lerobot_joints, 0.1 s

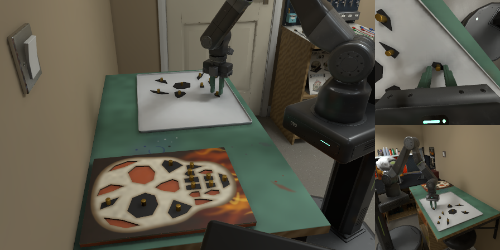R joints 61 51 94 0 35 -89, 231 -442 27, 0 0 -100, -47 88 0, 27. Torso joints 465. Base. Camera 911 547 571, -41 -75 -51, -88 48 0
{"j1.pos": 61.0, "j2.pos": 50.9, "j3.pos": 93.9, "j4.pos": 0.2, "j5.pos": 35.2, "j6.pos": -89.2, "grip.pos": 24, "t1.pos": 465.1, "forward.pos": 0.0, "left.pos": 0.0, "turn_left.pos": 0.0}

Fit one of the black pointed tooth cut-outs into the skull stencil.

{"j1.pos": 61.1, "j2.pos": 51.6, "j3.pos": 93.9, "j4.pos": 0.2, "j5.pos": 34.7, "j6.pos": -89.3, "grip.pos": 0, "t1.pos": 465.2, "forward.pos": 0.1, "left.pos": 0.2, "turn_left.pos": 0.0}
